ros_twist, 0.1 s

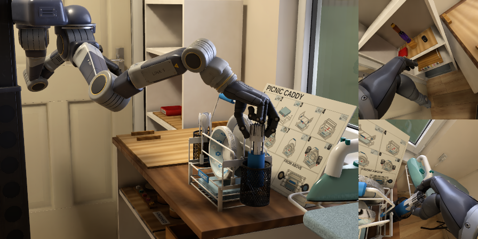R 290 -834 221, 11 -11 -99, 72 -68 16, 35, tips 15 21 124, 24 70 126, 6 71 125, -10 42 56, -22 42 51. L 405 220 177, 0 0 -100, -100 0 0, 96, tips 15 12 123, 21 -106 124, 4 -106 125, -13 -107 122, -28 -104 102. Base. Camera -526 -1711 530, 54 81 -23, 83 -55 0

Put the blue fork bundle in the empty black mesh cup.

right_twist: {linear: {x: -0.007, y: 0.002, z: -0.101}, angular: {x: 0.00, y: 0.00, z: 0.00}}
right_gripper: {position: 0.021}
right_thumb: {thumb_x: 0.000, thumb_y: 0.000, thumb_z: 0.000}
right_index: {index_x: 0.000, index_y: 0.000, index_z: 0.000}
right_middle: {middle_x: 0.000, middle_y: 0.000, middle_z: 0.000}
right_ring: {ring_x: 0.000, ring_y: 0.000, ring_z: 0.000}
right_little: {little_x: 0.000, little_y: 0.000, little_z: 0.000}
left_twist: {linear: {x: 0.000, y: 0.000, z: 0.000}, angular: {x: 0.00, y: 0.00, z: 0.00}}
left_gripper: {position: 0.096}
left_thumb: {thumb_x: 0.000, thumb_y: 0.000, thumb_z: 0.000}
left_index: {index_x: 0.000, index_y: 0.000, index_z: 0.000}
left_middle: {middle_x: 0.000, middle_y: 0.000, middle_z: 0.000}
left_ring: {ring_x: 0.000, ring_y: 0.000, ring_z: 0.000}
left_little: {little_x: 0.000, little_y: 0.000, little_z: 0.000}
cmd_vel: {linear: {x: 0.000, y: 0.000}, angular: {z: 0.00}}
